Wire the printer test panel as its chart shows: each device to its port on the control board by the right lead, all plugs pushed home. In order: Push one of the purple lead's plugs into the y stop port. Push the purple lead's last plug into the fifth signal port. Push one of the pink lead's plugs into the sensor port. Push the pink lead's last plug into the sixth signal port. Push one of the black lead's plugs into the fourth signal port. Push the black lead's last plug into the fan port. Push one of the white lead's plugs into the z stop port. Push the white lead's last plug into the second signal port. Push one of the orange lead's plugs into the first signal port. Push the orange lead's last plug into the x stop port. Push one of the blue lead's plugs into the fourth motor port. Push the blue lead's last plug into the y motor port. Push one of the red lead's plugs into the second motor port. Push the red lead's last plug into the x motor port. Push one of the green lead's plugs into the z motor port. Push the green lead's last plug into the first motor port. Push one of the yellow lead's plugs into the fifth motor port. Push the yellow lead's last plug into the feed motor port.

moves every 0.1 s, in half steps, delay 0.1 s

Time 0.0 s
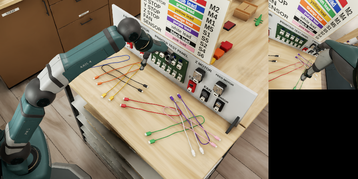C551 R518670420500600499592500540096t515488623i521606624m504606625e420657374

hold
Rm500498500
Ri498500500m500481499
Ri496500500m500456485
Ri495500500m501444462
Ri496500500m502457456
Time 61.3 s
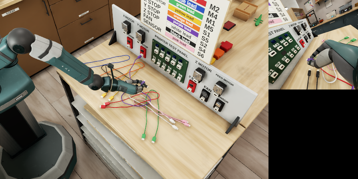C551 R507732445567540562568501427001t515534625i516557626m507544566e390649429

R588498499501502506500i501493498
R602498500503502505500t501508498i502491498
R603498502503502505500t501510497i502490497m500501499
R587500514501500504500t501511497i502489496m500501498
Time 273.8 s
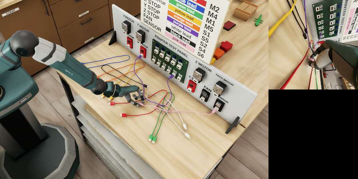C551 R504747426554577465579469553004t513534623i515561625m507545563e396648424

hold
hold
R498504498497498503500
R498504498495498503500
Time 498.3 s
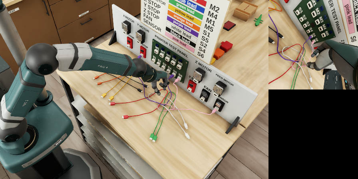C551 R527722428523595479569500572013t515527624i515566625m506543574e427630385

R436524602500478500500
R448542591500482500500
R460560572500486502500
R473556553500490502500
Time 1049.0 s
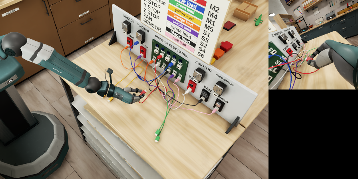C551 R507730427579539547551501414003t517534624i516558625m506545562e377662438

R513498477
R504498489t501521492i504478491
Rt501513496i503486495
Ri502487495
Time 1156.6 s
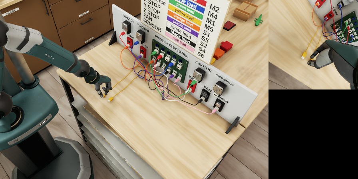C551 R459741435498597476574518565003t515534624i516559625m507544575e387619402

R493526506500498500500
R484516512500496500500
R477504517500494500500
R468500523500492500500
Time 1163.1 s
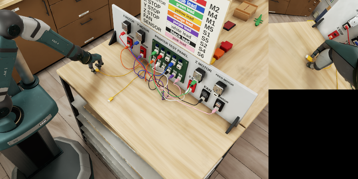C551 R444748484507600495560500580010t514528625i515563625m507544575e390626422

Rt501504500
Rt501499500
Rt501503499i501497499m500500499
Rt501507498i501493498m500500497
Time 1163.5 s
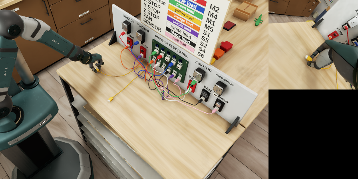C551 R445748485508600495560499580006t515532624i516561626m507544575e390626422

Rt501511497i501490496
Rt501509498m500500497
R497508497t501509498i502489497m500500497
Rm500500497
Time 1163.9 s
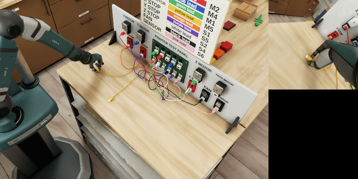C551 R445748485508600496560499580004t515534624i516560625m507544572e390626422

Rm500500497
Rm500500497
R497508497498502502500t500507498i501491497m500500497
R500510498502510508500t500506498i501492497m500500497
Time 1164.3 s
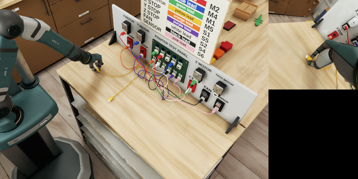C551 R445748485508600496560499580004t515534624i516560625m507544568e390626422

R502514498507520513500t500505499i501493498m500500497
R506514499512530518500t501505499i501495499
R508514498516536519500t502505499
R510516498518540519500t504505499i500497499
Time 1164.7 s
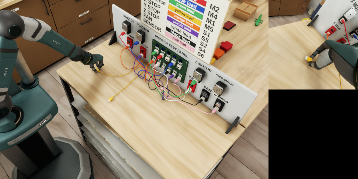C551 R445748485498600502572500570005t512532624i516558625m507544565e390626422

R510516500522540518500t504505499m500500501
R510516500524540515500m500500502
R510516498525540513500
R510518498529538512500
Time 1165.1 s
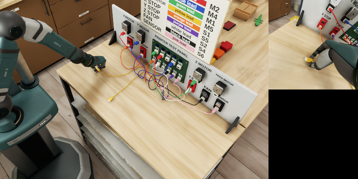C551 R446748485489598517587501550006t510531624i516558625m507544565e392626422

R510520500531538510500m499500501
R510520500533536509500
R510522500534534507500m500500501
R510522498538532504500m500500501
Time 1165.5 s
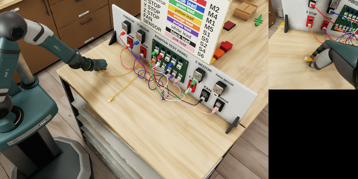C551 R448748486489590543597501522005t513532624i516559625m506544567e393627422

R511522495537530502500
R513522493539528502500
R515522493541526501500
R515522493541524499500
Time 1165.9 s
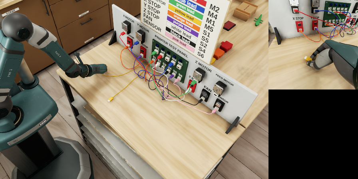C551 R450748486497577564600500504005t518531624i516558625m506544567e396630424

R515522493540520497500
R515522493542518497500
R513520493540516495500
R511520494530510498500
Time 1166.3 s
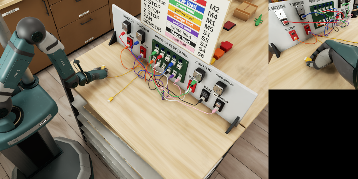C551 R453749485511551586599500488006t518528625i517555624m506544568e404638430

R509516496518506498500
R507514496
hold
hold
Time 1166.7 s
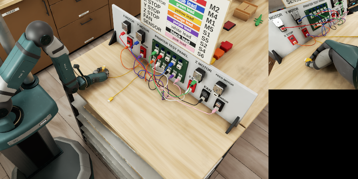C551 R454750485515540591599500484007t519527625i517553623m506544568e409645433

Rt497515496i500497499m500500501
R505510497t499524493i502489496m500500499
R507494492498502502500t499531489i503483492m500500498
R508476488i503483492m500500497
R508456480500504500500t500528489i503479490m500500497
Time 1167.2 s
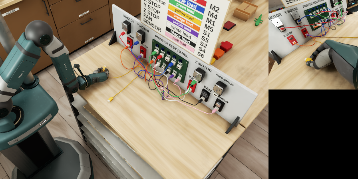C551 R454749484515540590599501483004t517531625i517555624m506544566e408644433

R510448469502506498500t502519494i502483493
R522458450500512500500t503514496i501487495m500501498
R534472431500516500500t504513496
R543484415500520500500
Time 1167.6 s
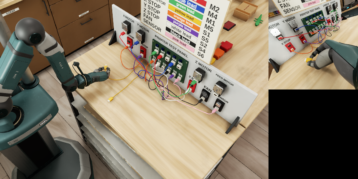C551 R458740476521540589597501477005t515531625i517557625m506545564e405636425

R549490405500524500500t503517495i502484493
R553492403500524500500t502519494i503482492
R553494403500526500500t502522493i504480491
R554496402500526500500t502524491i504478489
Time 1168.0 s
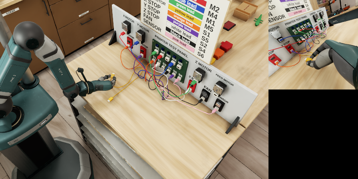C551 R469737457536540584592500461005t517531625i516556624m506545563e407633416

R556498402500526498500t503526491i505477489
R556498402500524498500
R556500402500524500500
R558500401500524500500
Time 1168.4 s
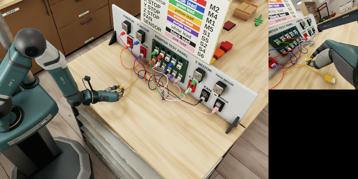C551 R481737438550540577584500446004t518532625i516556624m506545563e411633407

R556500402498524500500
R555500404498522500500
R550500411500520500500
R540500430500516500500t501525490i505476488
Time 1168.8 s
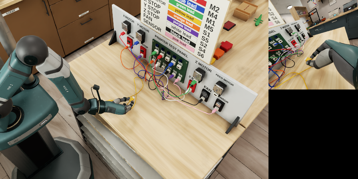C551 R492737421560540569575500434004t519532625i516556624m506545563e414634399

R526498451500510498500
R512500473
R503500487500502500500
hold
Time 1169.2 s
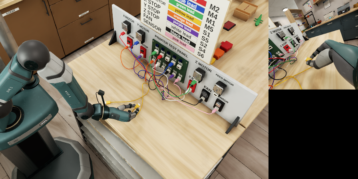C551 R498737411566540564570500429004t519532625i516556624m506545563e416635394

hold
hold
hold
R502500500500500500500t500524491
hold
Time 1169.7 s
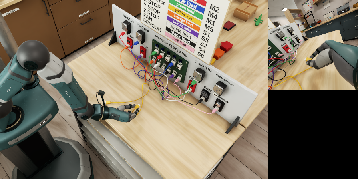C551 R498737410566540564570500428004t519532625i516556624m506545563e416635394

hold
hold
R514496489500502500500
R530492477500504500500
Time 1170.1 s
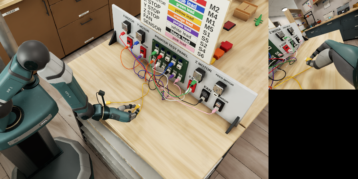C551 R499737410566540564570500428004t518531625i516556624m506545563e416635394

R550486465500508500500
R564482457500510500500
R571482450500510500500
R572482447500510500500
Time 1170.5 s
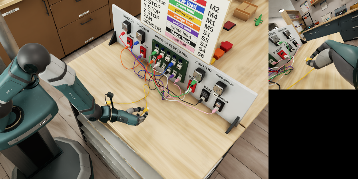C551 R508734404569540561566500425004t518531625i516556624m506545563e417636391

R572480447500510498500
R572480447500508498500
R573478451500508500500
R577474459500506500500
